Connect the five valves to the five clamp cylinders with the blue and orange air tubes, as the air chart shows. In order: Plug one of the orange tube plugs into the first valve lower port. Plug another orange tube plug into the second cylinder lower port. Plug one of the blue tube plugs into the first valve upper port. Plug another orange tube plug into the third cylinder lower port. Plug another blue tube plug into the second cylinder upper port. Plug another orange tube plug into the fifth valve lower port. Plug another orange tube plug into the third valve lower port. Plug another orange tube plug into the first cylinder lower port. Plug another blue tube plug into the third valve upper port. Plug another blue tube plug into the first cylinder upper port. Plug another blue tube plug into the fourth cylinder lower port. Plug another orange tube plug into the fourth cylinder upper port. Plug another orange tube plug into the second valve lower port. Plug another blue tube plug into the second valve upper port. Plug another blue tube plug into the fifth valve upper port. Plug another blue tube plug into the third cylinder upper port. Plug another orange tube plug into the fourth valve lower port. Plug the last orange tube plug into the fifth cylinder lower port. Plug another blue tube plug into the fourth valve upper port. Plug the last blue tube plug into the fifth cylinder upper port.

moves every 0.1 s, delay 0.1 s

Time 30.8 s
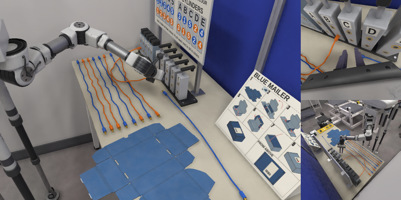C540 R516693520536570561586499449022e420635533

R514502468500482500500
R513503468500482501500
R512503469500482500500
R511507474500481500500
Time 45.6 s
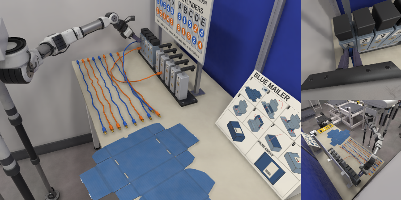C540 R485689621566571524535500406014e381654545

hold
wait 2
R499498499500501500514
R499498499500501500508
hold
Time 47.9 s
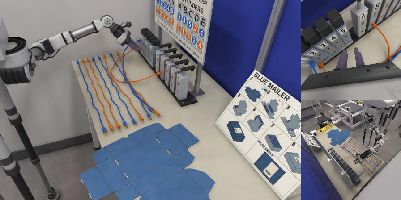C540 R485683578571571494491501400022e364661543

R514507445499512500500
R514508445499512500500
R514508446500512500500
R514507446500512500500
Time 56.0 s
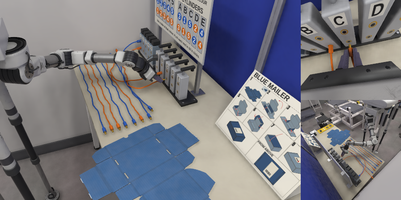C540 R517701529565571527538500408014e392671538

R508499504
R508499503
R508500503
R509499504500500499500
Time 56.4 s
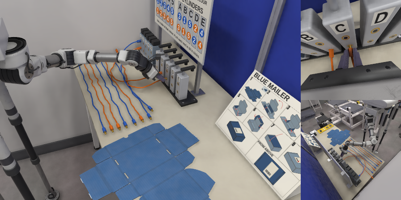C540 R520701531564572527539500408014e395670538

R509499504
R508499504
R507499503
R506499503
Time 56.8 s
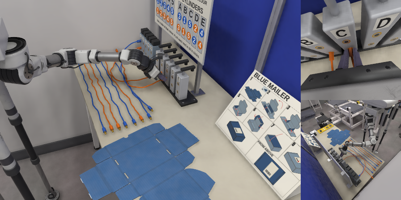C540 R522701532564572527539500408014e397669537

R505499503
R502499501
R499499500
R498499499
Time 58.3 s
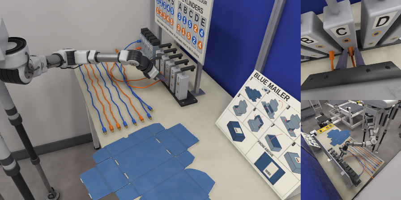C540 R521701532565571527539500408022e396670537

R492480495500505500500
R486468493500508500500
R483462490500510500500
R483466485500513500500
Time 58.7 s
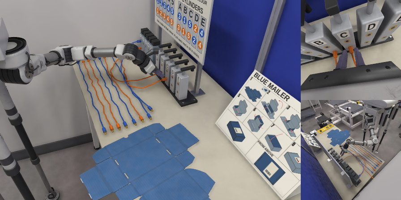C540 R517691529567571522530500405022e392667539

R484477481500516500500
R487491480500518500500
R490501479500518500500e485497503
R491508478499518501500e489500501
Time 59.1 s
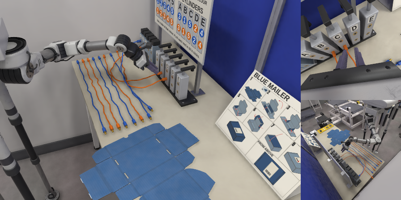C540 R510683521571570505507500400022e385662542

R491509478499518501500e490504500
R492510477499518500500e492506499
R492511478500518500500
R491511478500519500500
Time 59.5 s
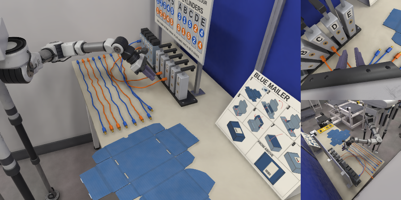C540 R506686512569571486481500402022e381663543

R490510478499519500500
R491510478499518500500
R491510479500518500500
R491510479500518500500
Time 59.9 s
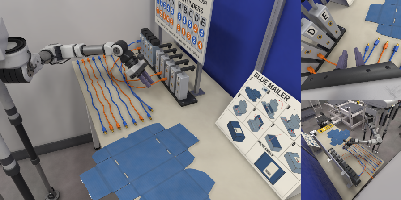C540 R502691502563570468454500411022e379666542

R491511480500518500500
R491515483500518500500
R493518487500518500500
R495521491500517501500
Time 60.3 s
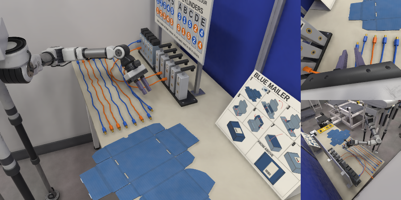C540 R498697494553570452432501426022e380669541

R496523494500516501500
R497519497499513500500
R499513499499510500500
R500507500500505500500
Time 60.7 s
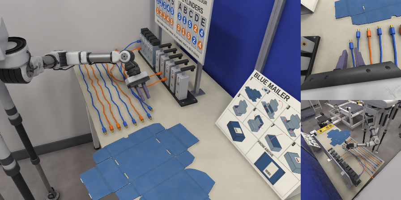C540 R497705492541570441418500443022e383673539

hold
hold
hold
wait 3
R504503493501501500500
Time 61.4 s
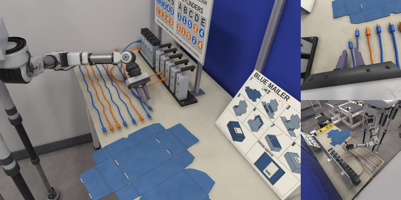C540 R497706492539570441417500445022e385674538

R509506487
R511509485500501500500
R509510487500501500500
R506511490
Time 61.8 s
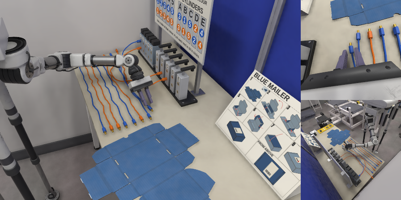C540 R500709487538571440416500446022e388674537

R503510495
R501506498
hold
R500500500
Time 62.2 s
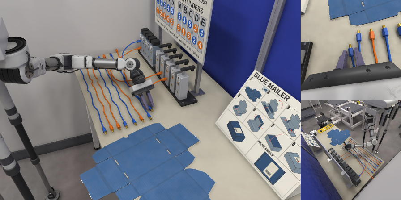C540 R501712485538571441415500447022e390676536

hold
R500500500500500500478
hold
hold
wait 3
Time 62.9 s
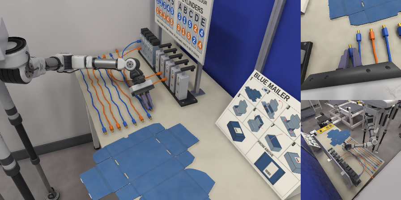C540 R501712485538571441415500447013e390676536

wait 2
R500489500500498500500
R501475500500496500500
R501461501500494500500
R501453502500492500500
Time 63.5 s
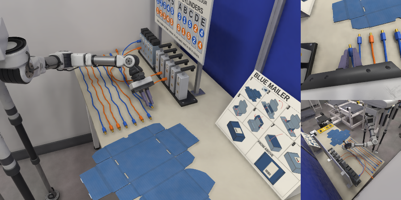C540 R502705485540571442418500443013e390673537

R501451507500489500500
R502455513500486500500
R502469522500484500500
R502483529500482500500
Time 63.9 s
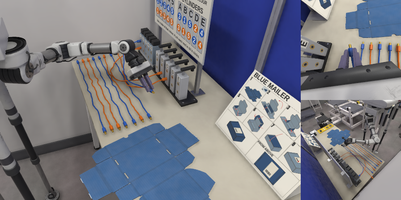C540 R502685489550571451429500429013e388663542

R502493534499481500500
R502496536500481500500e486499502
R501498536501482500500e486498502
R501498536500482500500
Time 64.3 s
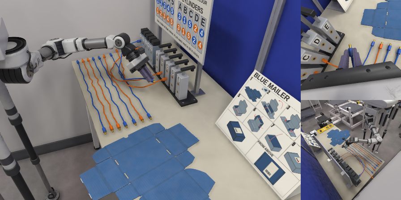C540 R503682504561571466452500412013e382659543

R501497537500481500500
R500498537501481500500
R500498536501481500500
R500497536500481500500
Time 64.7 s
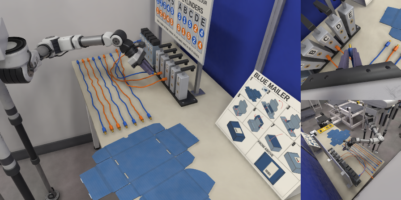C540 R504681520568571484478500403013e377657544

R500498536500481500500
R500499535500481500500
R503503531501481500500
R505507526501481500500
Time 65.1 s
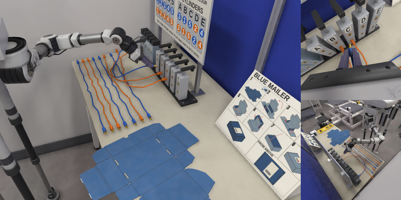C540 R504681535570571504506500400013e375655545

R508512519500482500500
R510516514500483500500
R510515509500486500500
R507511505501489500500
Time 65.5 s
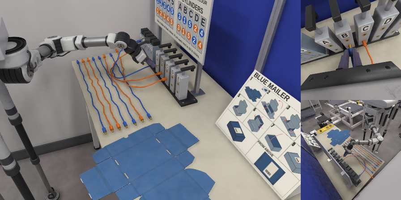C540 R508686543567571522531500405013e379657544

R503506502
R501502501
hold
hold
hold
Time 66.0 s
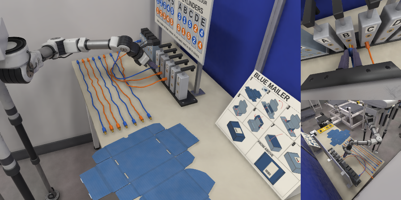C540 R509689544565571527538500407013e383658544

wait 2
R504499502499499500500
R508498504499498500500
R509499504
R508499504
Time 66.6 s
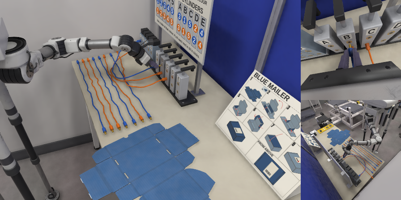C540 R511688545564572527539499408013e385658543

R508499504
R508500503
R508500504
R509500504
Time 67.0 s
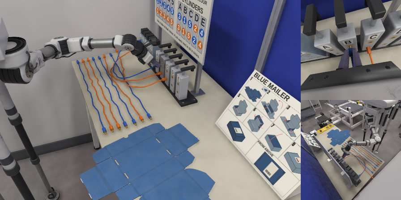C540 R514688546564572527540500408013e388657543

R509500504
R508500503
hold
hold
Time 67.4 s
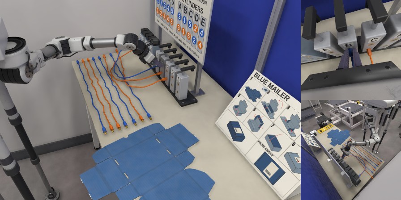C540 R515688547563573527540500408013e390657543

R502500501
R499500500
R498500499
hold
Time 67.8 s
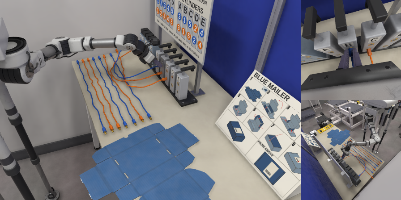C540 R515688547564572527540500408013e389657543

hold
R499500499500500500515
R499500499500500500510
hold
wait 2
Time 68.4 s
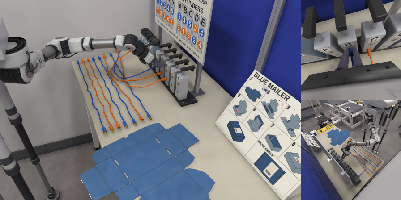C540 R515688547564571528540500408023e389658543

hold
hold
hold
R492492498500496500500
R484485496500492500500
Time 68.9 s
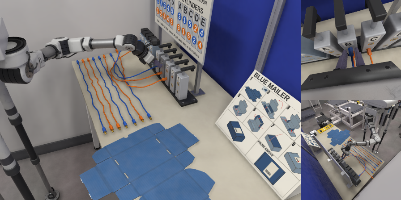C540 R515688546564571528540500408023e388658543

R475480501500487500500
R468481509500484500500
R466491524500482500500
R466502539500482500500
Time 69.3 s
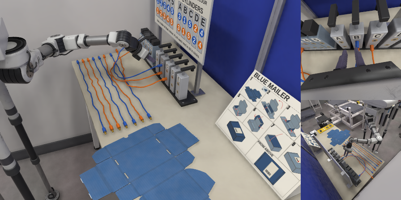C540 R503680548558571540558499418023e384655544

R466509547500483501500
R467511548500483501500
R467510548500483500500
R467510549501483500500
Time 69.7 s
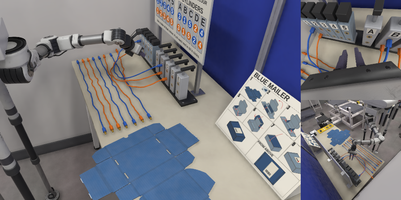C540 R489684568545572553577499436023e375657545

R467510548501483500500
R467510547500483500500
R467510548500483500500
R467510548500483500500
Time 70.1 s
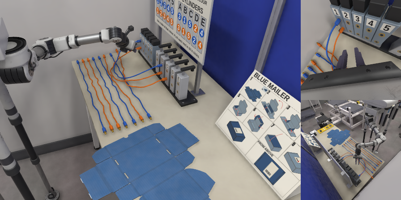C540 R475688589530571563590500457023e368659544

R467510547501483500500
R467510546501483500500
R467510546500483500500
R468510545500483500500
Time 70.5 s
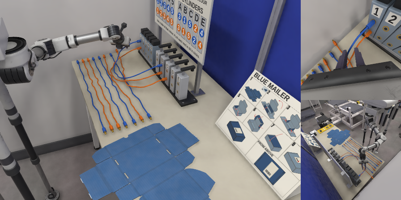C540 R461693610513571569598500482023e367660544

R472513539501483500500
R477517530501482500500e513493502
R485522518500481500500e518487503
R491522508500482500500e521486503
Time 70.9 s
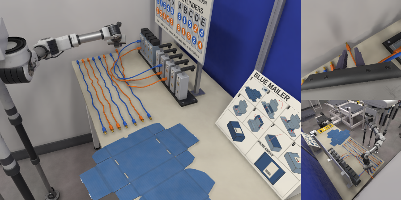C540 R449700626495571570600500508023e371659544

R496520502500485500500e521492501
R498514500501489500500e517496500
R500508499
R500502500500499500500
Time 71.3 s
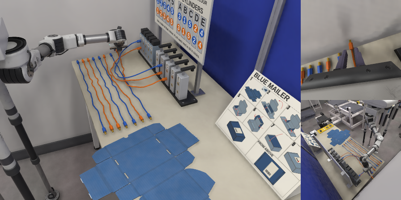C540 R448707627481571568596499527023e379655545

hold
hold
hold
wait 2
R498503507
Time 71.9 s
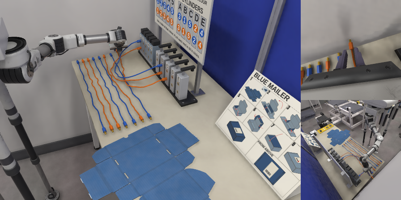C540 R448708627481571568596500527023e379655545

R497506515
R496509516
R497511513
R497511509
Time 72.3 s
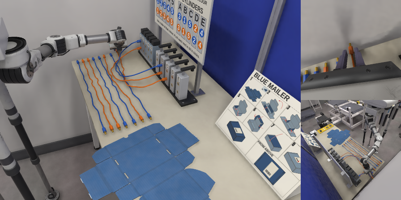C540 R446711632481571568596500527023e382656544

R498510506
hold
hold
R500501500
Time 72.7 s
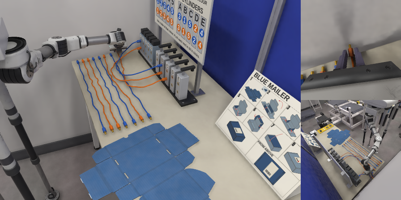C540 R446714634481571568596500527023e383657544

R500501500
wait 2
R500500500501499501477
hold
R500500500500500500500
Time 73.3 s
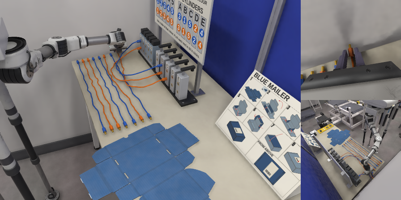C540 R446714634481571568596500528023e384657544

hold
hold
hold
hold
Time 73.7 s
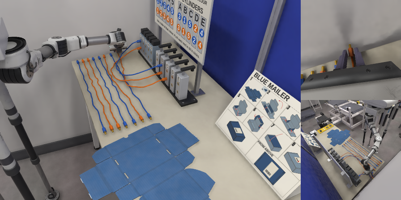C540 R446714634481571568596500528017e383657544

hold
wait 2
R500490501500502501500
R501477501500504501500
R501463500500506500500
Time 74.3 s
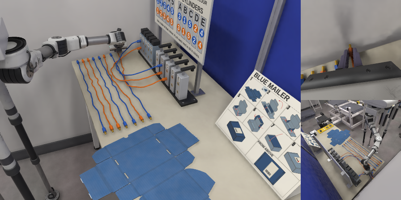C540 R446712634481571568596500526014e383657544

R502454499500508500500
R505451496500511500500
R509454490500513500500
R515468481500515500500
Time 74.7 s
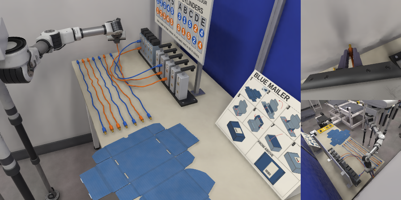C540 R447694633490570570599500514014e376648546

R522482473499517500500
R525492469499518500500
R526496467500518500500
R527498466500519500500
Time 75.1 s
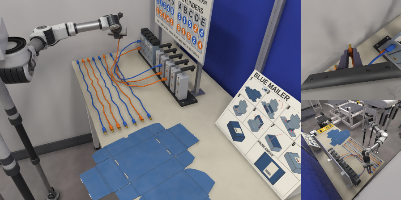C540 R455684623507571571599500490014e368645546

R526499466500519500500
R526498465499518500500
R526498465499518500500
R527497465500518500500
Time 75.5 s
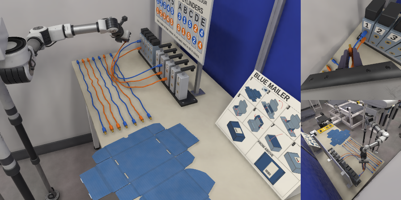C540 R467683608526570566593500463014e364645546

R526497465500518500500
R526497464499518500500e499498500
R526498465499518500500e500497500
R526500466500518500500e502500500
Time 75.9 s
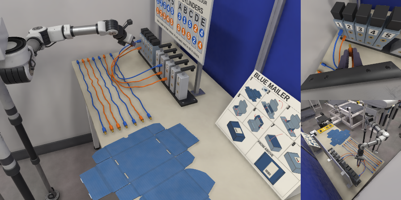C540 R478681592543570557580500439014e363645546

R524504469500518500500e502503500
R521513478500517500500e503506500
R517521487500516500500
R512525495499513500500
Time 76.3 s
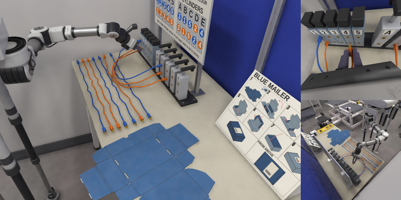C540 R488683579556570544561501421014e365646546

R509525500499510500500
R508525501500509499500
R507524502500509499500
R506521502500507500500
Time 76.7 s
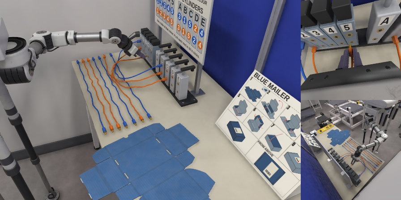C540 R493694578563570533546500411014e366652546

R505516501500505500500
R503508500500503500500
R500503500
R499500500
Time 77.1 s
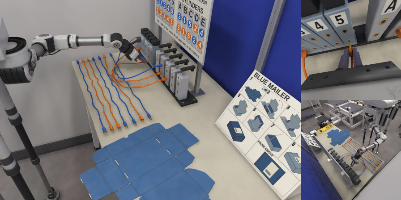C540 R495701579566570527539500408014e368655545

hold
hold
hold
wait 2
R504499502500501499500
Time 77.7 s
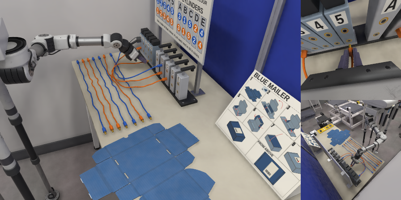C540 R495701579566570527539500408014e368655545

R508498504
R509499504
R508499503501500500500
R508499503
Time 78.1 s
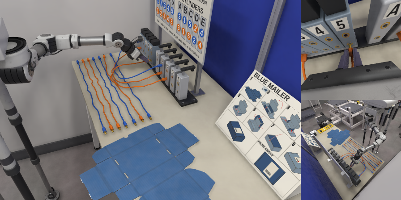C540 R498701580566570527538500407014e370655545

R508499503
R509499504500500499500
R509499504
R509499504
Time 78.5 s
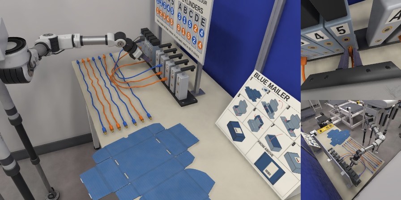C540 R500701581566570526537500407014e373654545

R508499503
hold
hold
R502499501
R499499500
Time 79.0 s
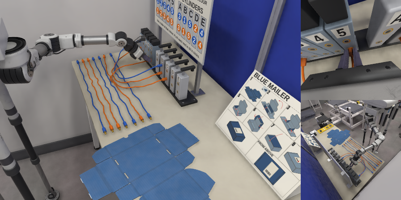C540 R501701581566571526538500407014e375654545

R499499499
R499499499
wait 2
R499499499500500500514
R499499499500500500508
hold
